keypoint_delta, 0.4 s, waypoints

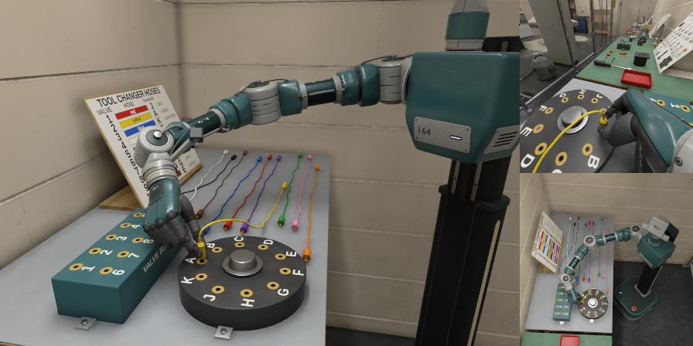R -108 335 571, 56 82 -13, -17 -4 -98, 1, tips 16 36 124, 16 59 125, 7 45 63, -10 43 56, -22 42 51. Base. Camera 404, 0 32 95, 100 -1 0

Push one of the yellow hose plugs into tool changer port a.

R503520514495499476497496485t503532485i506468484m500500500r500500500l500500500 B500500500
